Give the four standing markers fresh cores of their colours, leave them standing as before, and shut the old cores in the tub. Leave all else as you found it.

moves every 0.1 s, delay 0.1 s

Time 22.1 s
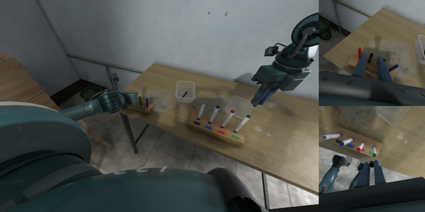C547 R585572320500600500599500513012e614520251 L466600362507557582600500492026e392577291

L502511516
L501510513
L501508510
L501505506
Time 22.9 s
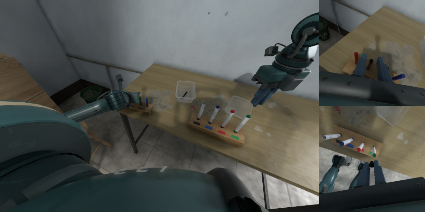C547 R585572320500600500599500513012e614520251 L467605369507557582600500492026e396581292

hold
hold
hold
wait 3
L500483500
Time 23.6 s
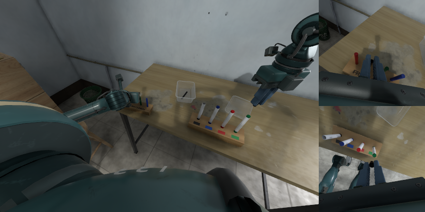C547 R585572320500600500599500513012e614520251 L467605369507557582600500492008e396581292

L500465499e497485512
L504452498500501500500
L510449497500502500500
L523454492500505500500
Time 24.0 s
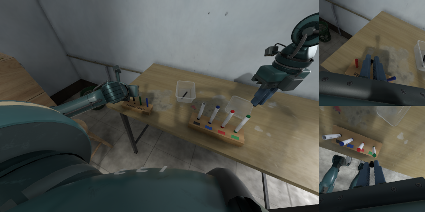C547 R585572320500600500599500513012e614520251 L468590369507557582600500491008e396576299

L537464487500508500500
L547476484500510500500
L552485482500512500500
L555489481500512500500
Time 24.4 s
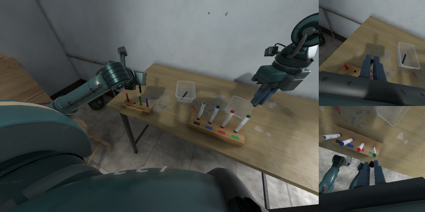C547 R585572320500600500599500513012e614520251 L481577364515557580598500481008e407580308

L555490481500512500500
L555491481500512500500e545505520
L554491481500512499500
L554490481500512499500
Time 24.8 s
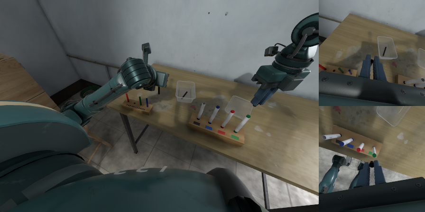C547 R585572320500600500599500513012e614520251 L505572356529557577593501464008e427584317

L555490480499513500500
L555490480500513500500
L554491480500512500500
L553492480500512500500e542492505
